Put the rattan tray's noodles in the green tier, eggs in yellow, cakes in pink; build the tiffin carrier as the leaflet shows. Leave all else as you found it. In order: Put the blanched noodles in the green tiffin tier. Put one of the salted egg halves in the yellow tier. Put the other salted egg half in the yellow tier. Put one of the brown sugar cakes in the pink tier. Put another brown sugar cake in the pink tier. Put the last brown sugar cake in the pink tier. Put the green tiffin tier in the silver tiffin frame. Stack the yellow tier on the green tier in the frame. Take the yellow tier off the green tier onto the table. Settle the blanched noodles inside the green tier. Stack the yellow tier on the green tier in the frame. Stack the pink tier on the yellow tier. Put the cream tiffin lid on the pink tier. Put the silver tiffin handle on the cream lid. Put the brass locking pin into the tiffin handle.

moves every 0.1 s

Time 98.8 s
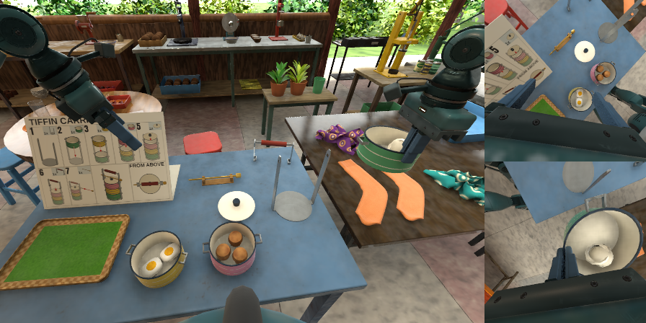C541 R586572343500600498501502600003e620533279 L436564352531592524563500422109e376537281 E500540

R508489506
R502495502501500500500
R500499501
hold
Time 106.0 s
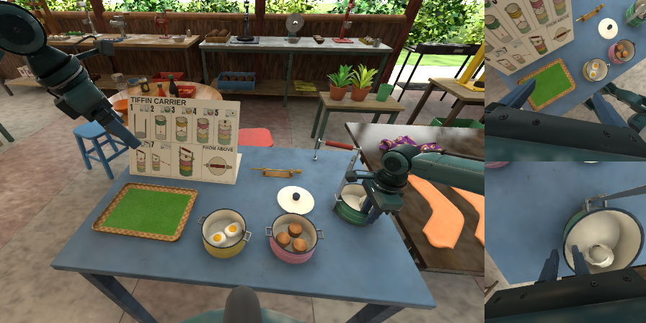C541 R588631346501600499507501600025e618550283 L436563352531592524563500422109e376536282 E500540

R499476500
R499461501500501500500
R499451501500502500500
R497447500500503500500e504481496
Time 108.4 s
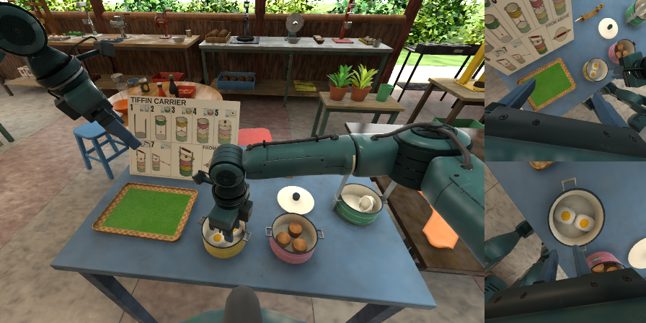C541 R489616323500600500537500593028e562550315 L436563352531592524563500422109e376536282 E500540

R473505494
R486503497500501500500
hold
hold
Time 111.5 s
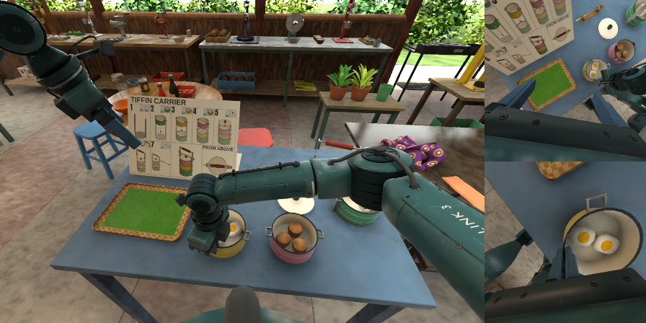C541 R479630321500600500536500593003e552559314 L436563352531592524563500422109e376536281 E500540

R514465504500499500500e519478504
R526461506500498500500e530476503
R534459508500497500500e536474501
R537460509500496500500
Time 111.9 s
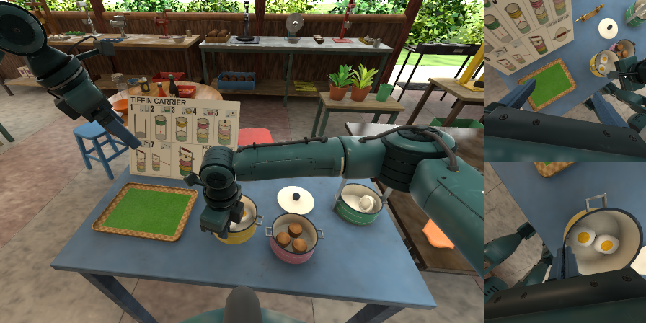C541 R488614323500600500534500594003e563549315 L436563352531592524563500422109e376536281 E500540

R538461509500496500500
R539461509500496499500
R539461509500496499500
R538461509500496500500
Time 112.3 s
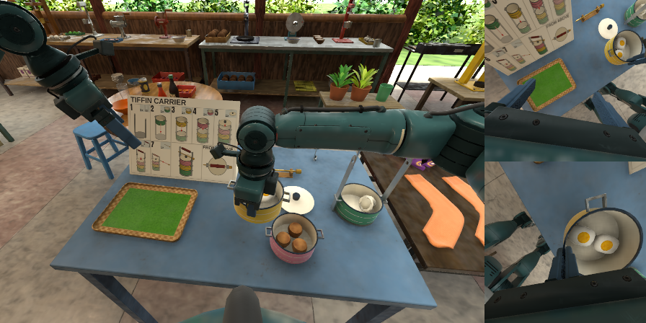C541 R505598327500600499528501596003e579540312 L436563352531592524563500422109e376536281 E500540

R538461509500496500500
R538461510501496499500e530480485
R539463510501496499500e529480483
R541465510500496500500
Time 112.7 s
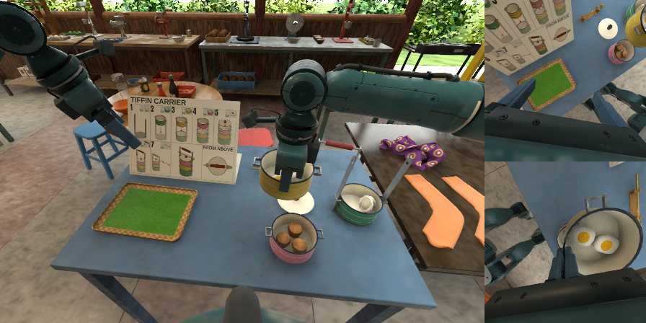C541 R522581331500600500522500598003e592532306 L436563352531592524563500422109e376536281 E500540

R545470510500496500500
R548475511501496499500
R550482511500496499500
R552488512500496500500
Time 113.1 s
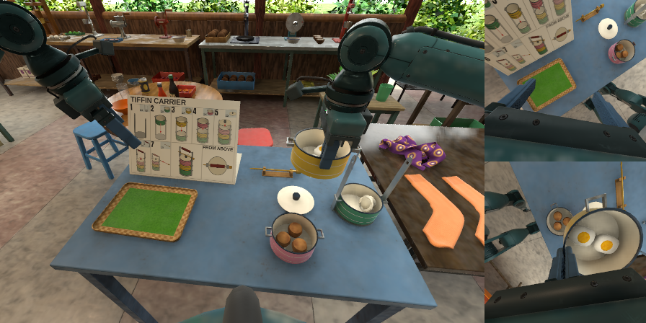C541 R542570336500600499516501599003e605530297 L436563352531592524563500422109e376536282 E500540

R553495512501496500500e524500477
R554499512501497499500
R553499512501497499500
R553499511500496499500
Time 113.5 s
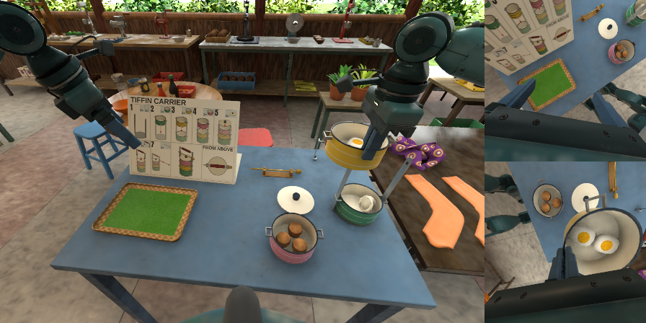C541 R565569341500600499510501599003e614531287 L436563352531592524563500422109e376536282 E500540

R552499511500496499500
R548500511501497500500
R537502508501497499500
R525503505
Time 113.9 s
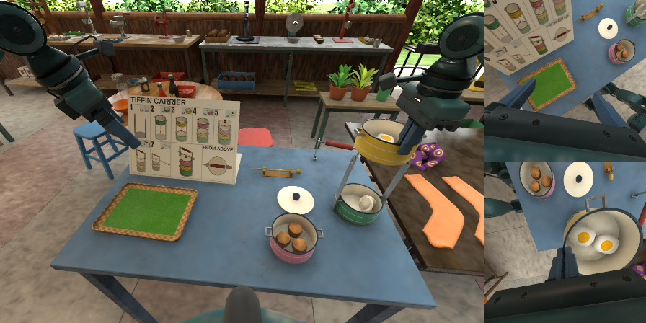C541 R583570345499600499506501600003e619534281 L436563352531592524563500422109e376536281 E500540

R512501503
R503500501
hold
hold
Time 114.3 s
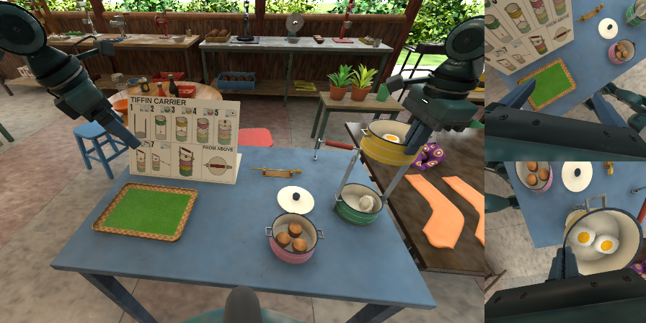C541 R588570346501600499504501600003e619534281 L436563352531592524563500422109e376536281 E500540

R500499500
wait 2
R500509500501500500500
R500519500502501500500e503503496
R500526500
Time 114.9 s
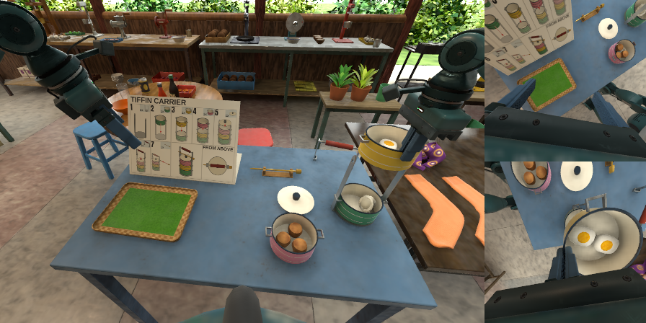C541 R588576346501600500505500600003e620535280 L436563352531592524563500422109e376536281 E500540

R500525500501501500500
R500524499
R500519499
R500511500
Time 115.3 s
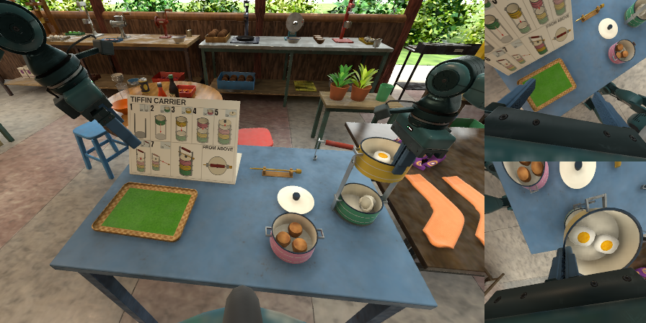C541 R588585346501600500506500600003e621538279 L436562352531592524563500422109e376536281 E500540

hold
hold
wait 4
R500501500
R500503501500500500500
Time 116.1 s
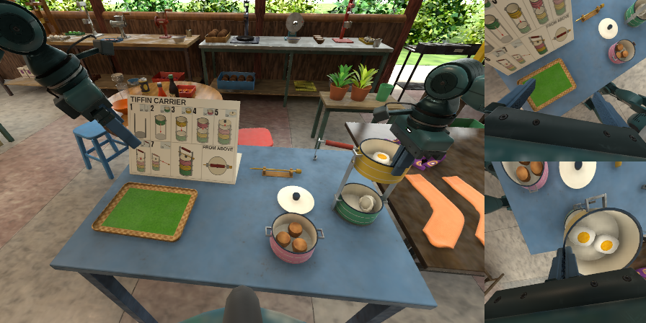C541 R588586346501600500506500600003e621538279 L436563352531592524563500422109e376536282 E500540

R500505500
R500505500
R500503500
R500501500
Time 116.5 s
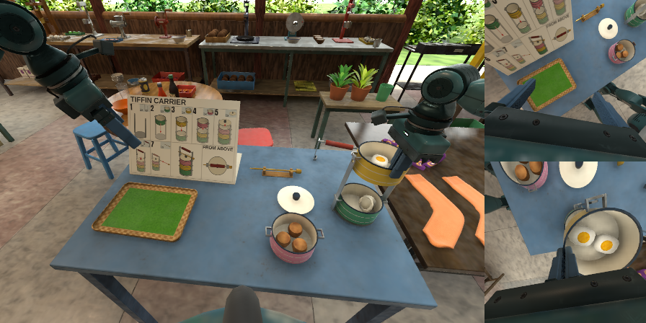C541 R588588346501600499506500600003e621539279 L436562352531592524563500422109e376536282 E500540

hold
hold
hold
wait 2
R500510500
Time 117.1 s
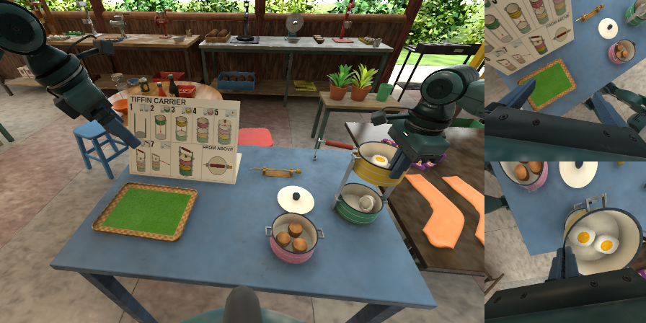C541 R588589346500600500506500600003e621539279 L436562352531592524563500422109e376536282 E500540

R500522500
R501531500
R500535500
R500537500e499508502
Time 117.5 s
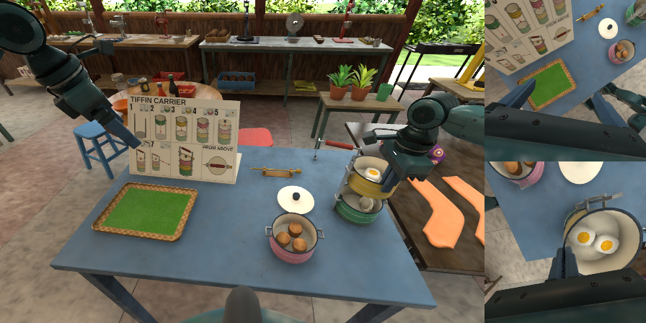C541 R588603346500600499506501600003e621543279 L436562352531592524563500422109e376536282 E500540

R500536500
R500528500
R500522499
R500514500
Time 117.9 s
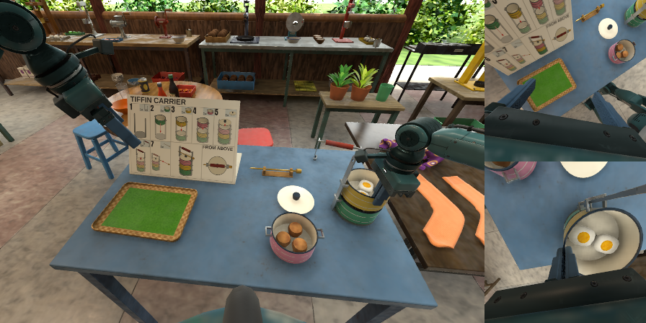C541 R588615346500600499506500600003e620546280 L436562352531592524563500422109e376536282 E500540

R500510500
hold
R500505499
hold
hold
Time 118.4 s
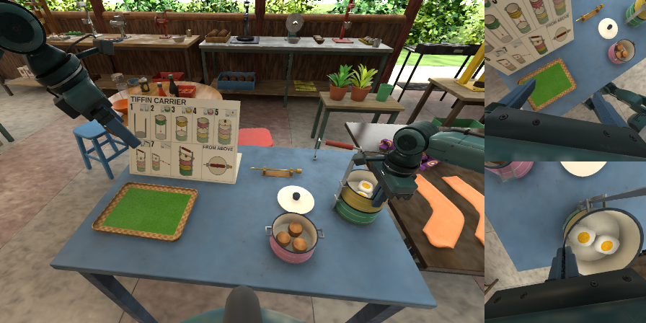C541 R588616347501600501506499600003e620547280 L436562352531592524563500422109e376536282 E500540

R500504499498499501522
hold
hold
hold
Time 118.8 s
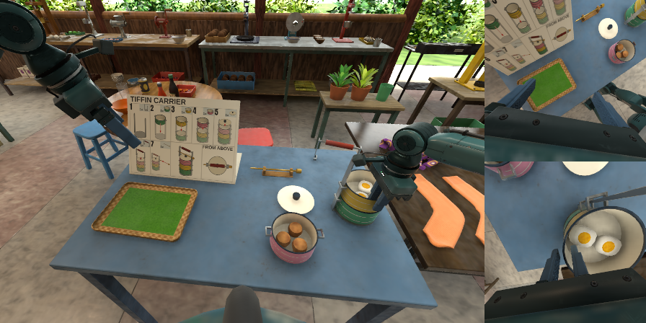C541 R588617346501600500505500600025e620547280 L436562352531592524563500422109e376536281 E500540

R500498500
R500489500
R498478500
R489468495
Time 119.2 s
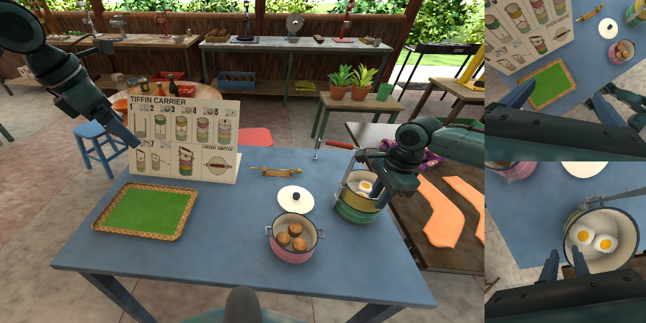C541 R588612346500600499505501600025e620546279 L436562352531592524563500422109e376536282 E500540

R479465489500501500503
R468474482
R460486477e500493501
R455495475500500501500
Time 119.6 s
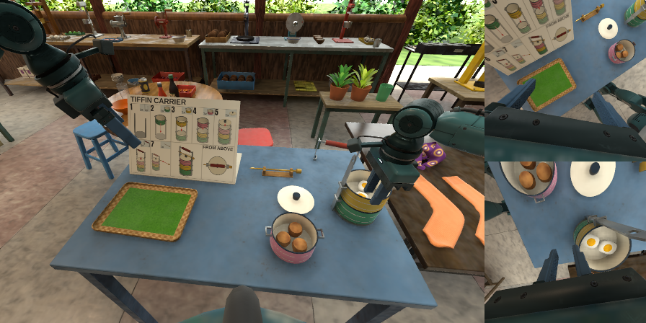C541 R575601339501600500506500600028e621543279 L436562352531592524563500422109e376536282 E500540

R454501475
R455507475
R456512475
R457519476
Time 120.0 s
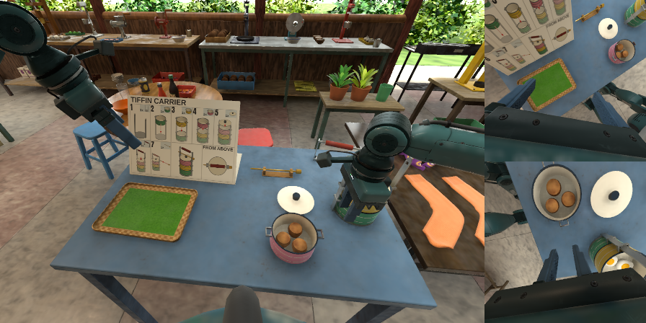C541 R556604328500600500506500600028e617544284 L436563352531592524563500422109e376536282 E500540

R459523477e483510520
R462524478e482509520
R465523480
R472519484
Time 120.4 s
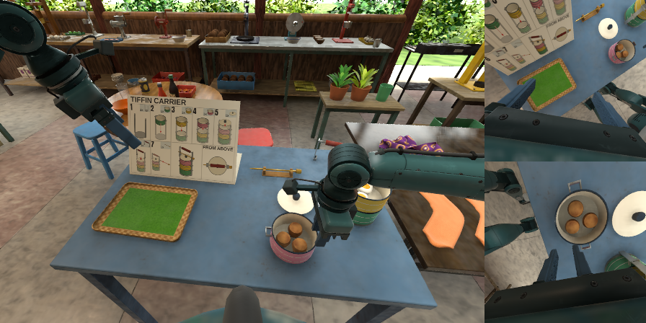C541 R539614318500600500506500600028e609549293 L436563352531592524563500422109e376536282 E500540

R480513489
R490507494
hold
hold
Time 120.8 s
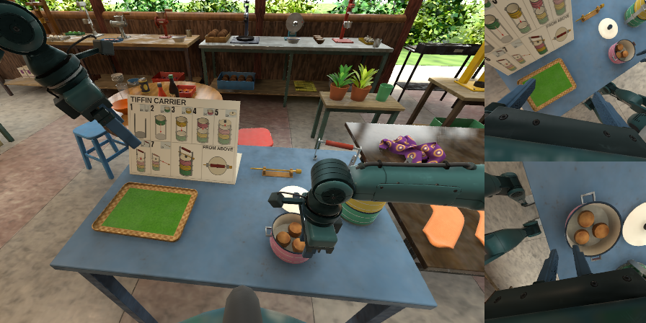C541 R534617315500600500506500600028e606551296 L436562352531592524563500422109e376536282 E500540

hold
hold
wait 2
R496509502500499500500
R492518504500498500500
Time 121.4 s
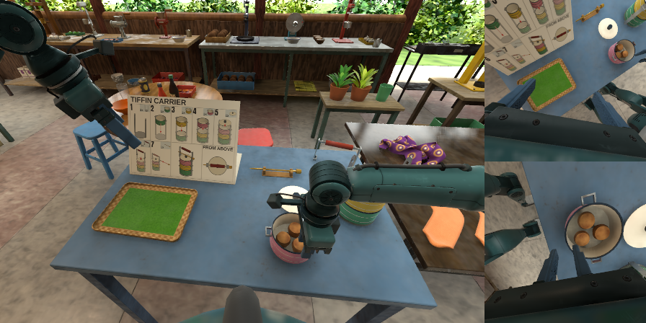C541 R533620316500600500505500600028e605552296 L436562352531592524563500422109e376536282 E500540

R493524504
R496524503
R499522501501499500500
R500519500
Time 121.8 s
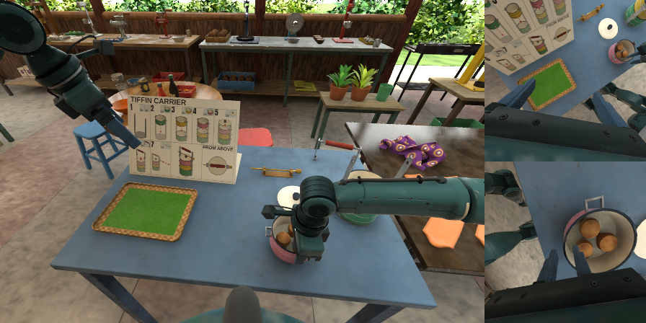C541 R531630317500600500504500600028e602557298 L436563352531592524563500422109e376536282 E500540

R500511500
hold
hold
R500499500500500500471
hold
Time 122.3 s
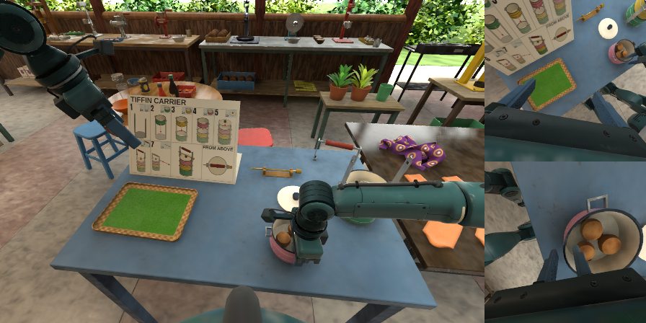C541 R531632317500600500504500600028e602559298 L436563352531592524563500422109e376536282 E500540

R500500500
hold
hold
hold
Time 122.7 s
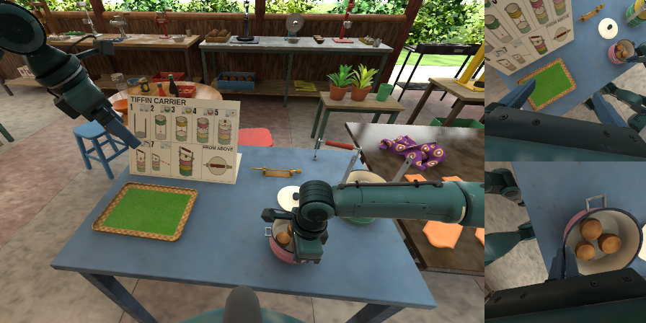C541 R531631317500600500504500600003e602559298 L436563352531592524563500422109e376536282 E500540

hold
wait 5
R500489500
R501476501
R506464505
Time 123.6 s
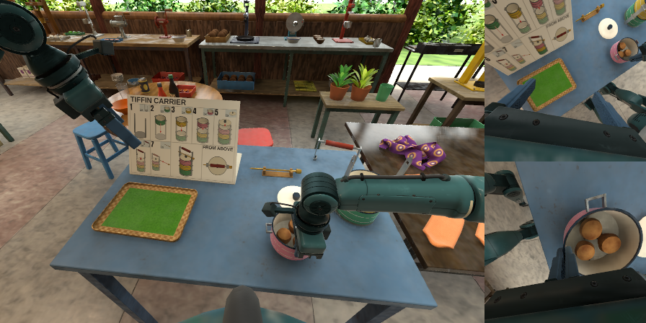C541 R532625317500600500504500600003e603557297 L436563352531592524563500422109e376536281 E500540

R513456507e513475494
R517452510e516472491
R519452511e516474489
R520453511500501500500
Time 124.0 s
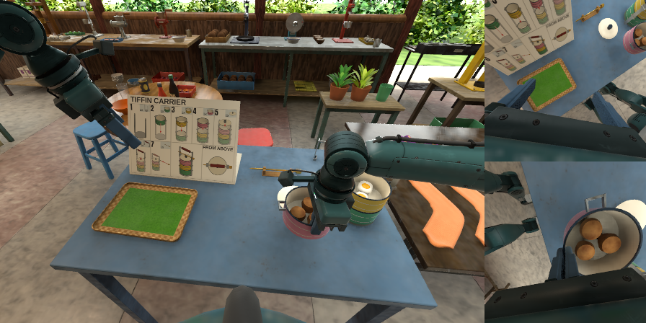C541 R538607320500600500504500600003e609546294 L436563352531592524563500422109e376536282 E500540

R520453511
R520453511
R520453511
R520453511
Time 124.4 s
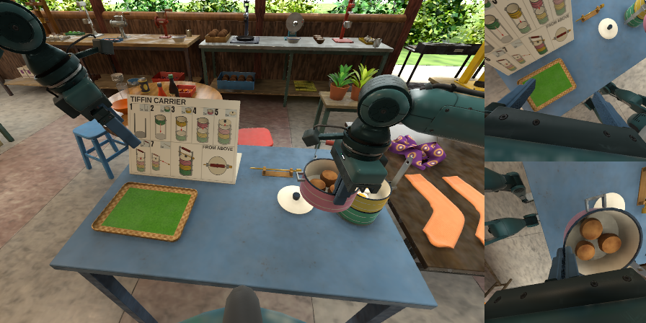C541 R548584325500600499504501600003e613538289 L436562352531592524563500422109e376536282 E500540

R520453511
R521453512e504482493
R522455512500500500500e503483494
R529465515e504487492
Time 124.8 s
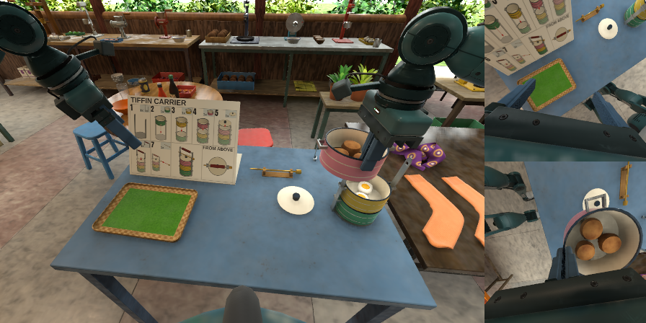C541 R558566331500600499504501600003e615531286 L436563352531592524563500422109e376536282 E500540

R537478519
R543494522
R544507523
R543515522
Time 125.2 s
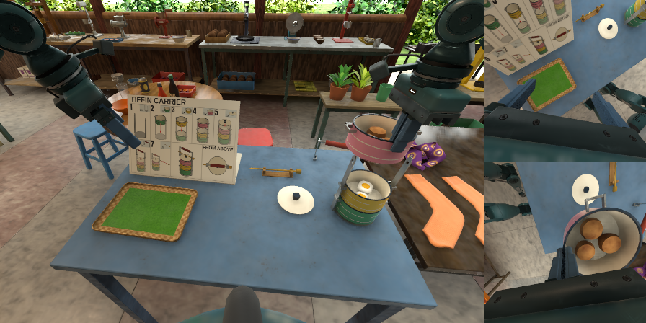C541 R576564340499600498504502600003e618531283 L436562352531592524563500422109e376536282 E500540

R539516520
R531513515
R521510511501500499500
R510505506
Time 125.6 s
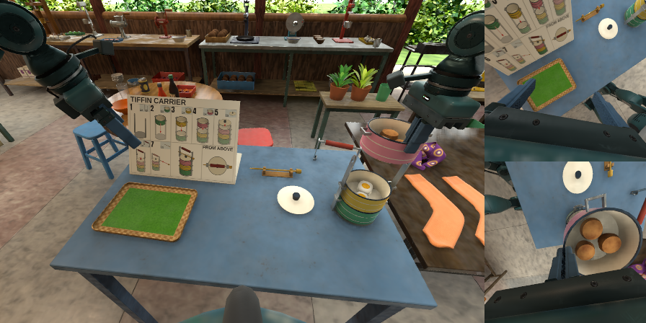C541 R588569346500600499504501600003e619534281 L436562352531592524563500422109e376536282 E500540

hold
R500499500
hold
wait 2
R499499500501500500500
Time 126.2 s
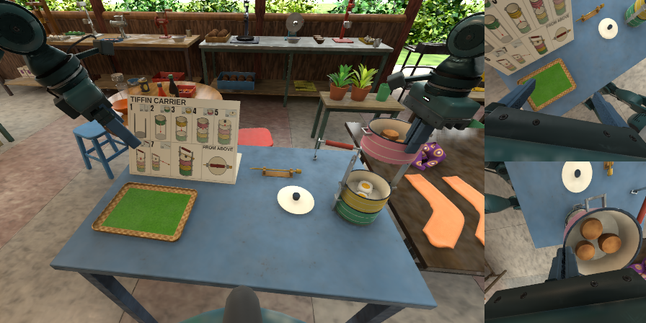C541 R588569346500600499504501600003e619534281 L436563352531592524563500422109e376536282 E500540

hold
R500499500
hold
R500501500
R500509501501501500500
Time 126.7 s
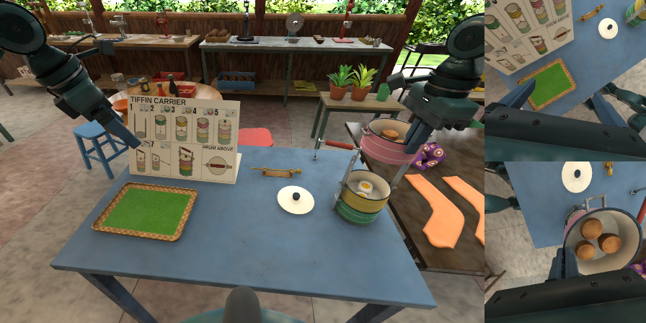C541 R588570346500600499504501600003e619534281 L436563352531592524563500422109e376536282 E500540

R500518501501502500500e502504498
R500524500e503504496
R500525500501501499500
R500523500
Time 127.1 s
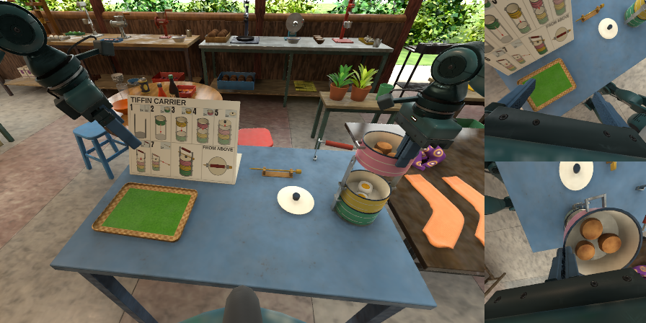C541 R588581347501600500507500600003e620537280 L436563352531592524563500422109e376536282 E500540

R500519500
R500511500
hold
hold
hold
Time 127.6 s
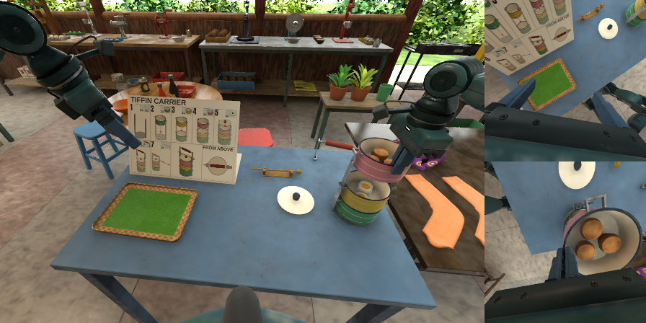C541 R588585347501600500507500600003e620539279 L436563352531592524563500422109e376536281 E500540

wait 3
R500501499
R500503498
R500505498501500500500
R500506499
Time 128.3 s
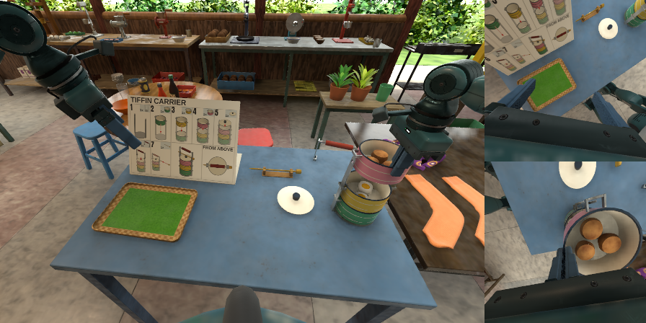C541 R588587346501600500507500600003e621539279 L436563352531592524563500422109e376536281 E500540

hold
R500501500
hold
R500499500
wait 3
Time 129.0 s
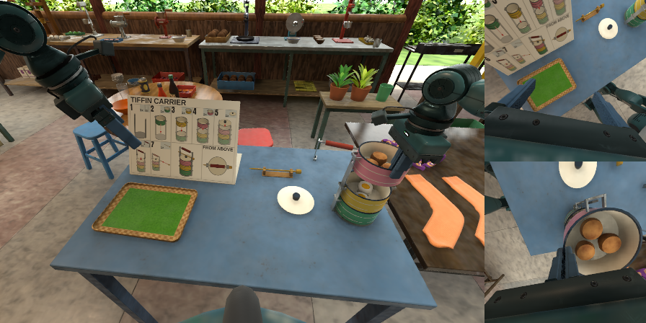C541 R588588346501600500507500600003e621540278 L436563352531592524563500422109e376536281 E500540

R500507500
R500516500
R500523500
R500525499
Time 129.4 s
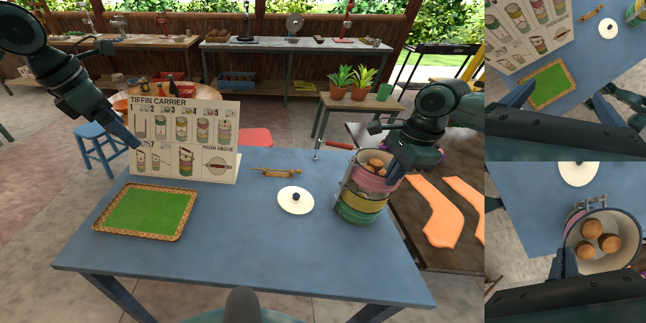C541 R588596346500600500507500600003e621542278 L436563352531592524563500422109e376536281 E500540

R500520499
R500513500
R500509500
R500507500
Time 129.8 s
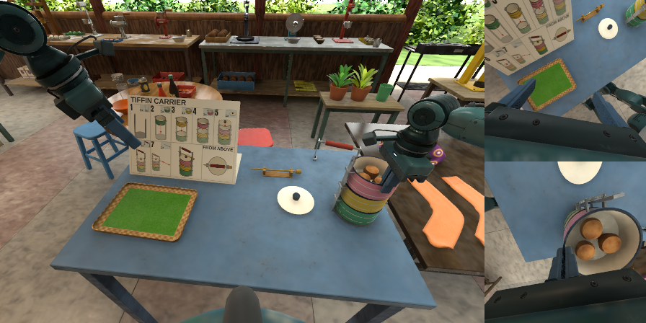C541 R588601346501600501507499600003e621544278 L436563352531592524563500422109e376536281 E500540

R500504499
hold
hold
R499502501
R499501501
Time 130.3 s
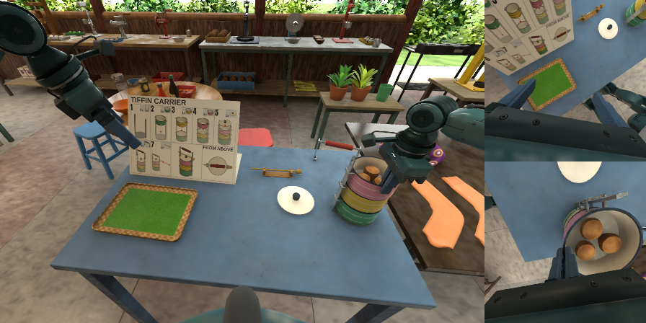C541 R588602346502600501507499600003e621544279 L436563352531592524563500422109e376536282 E500540

R499503501
R499505501
hold
hold
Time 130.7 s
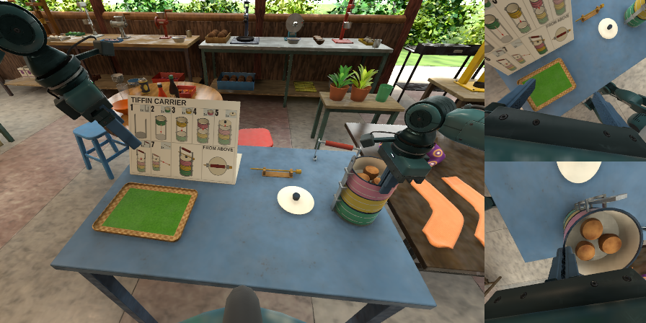C541 R588602347502600501507499600003e621544279 L436563352531592524563500422109e376536282 E500540

hold
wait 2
R500493500
R500481500
R500469501e500488500 Le500501500
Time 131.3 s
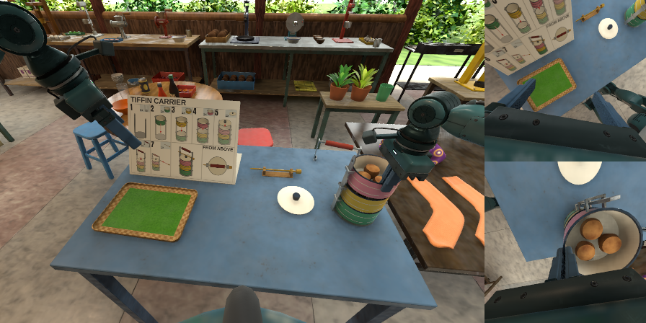C541 R588599346500600500507500600003e621543278 L436563352531592524563500422109e376536281 E500540

R499463501e499487502
R499461501e499488501
R500460501e498486502
R500454500
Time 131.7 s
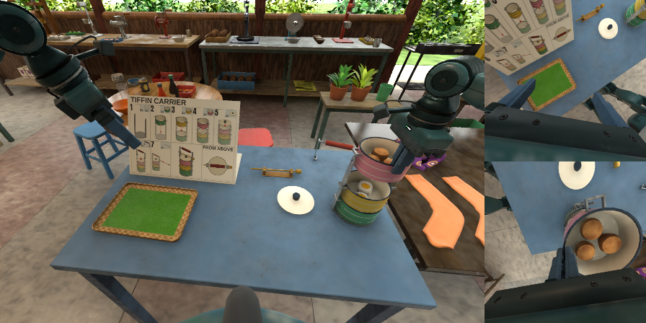C541 R588582346501600500507500600003e620537279 L436563352531592524563500422109e376536282 E500540

R498448499
R491448497
R482453492500500501500
R468468486
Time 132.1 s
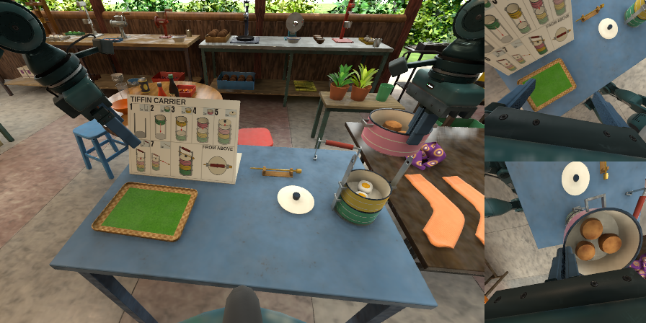C541 R584561344500600500507500600003e618530282 L436562352531592524563500422109e376536282 E500540

R457485480e495487504
R452498478e495485503
R451506477
R454518479
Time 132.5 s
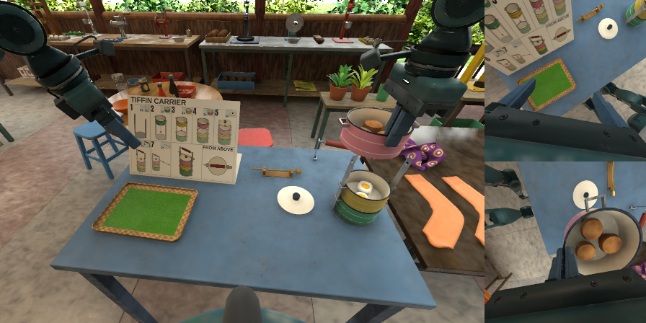C541 R565559335501600500507500600003e615526284 L436563352531592524563500422109e376536282 E500540

R459529481
R468539485
R474546487
R478549489500501501500e497516507
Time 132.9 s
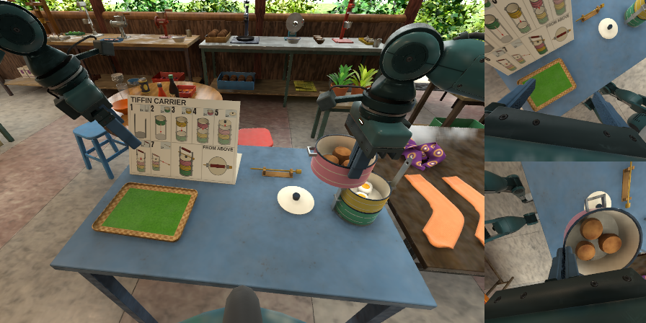C541 R550575328500600500507500600003e613531289 L436563352531592524563500422109e376536282 E500540

R480550490e494519509
R481550491
R481550491
R481549491
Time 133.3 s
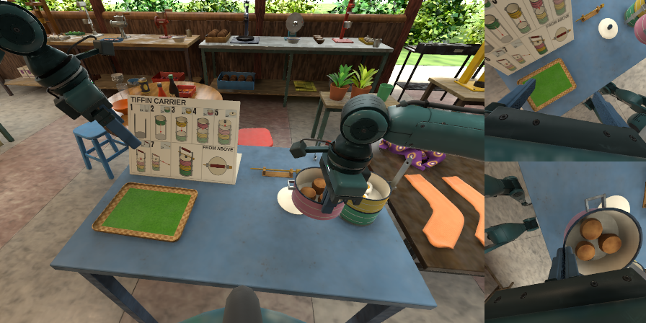C541 R542597324500600500507500600003e610540293 L436563352531592524563500422109e376536282 E500540

R481549490
R482547490
R483544491e486520510
R486535493500500500500e488516508
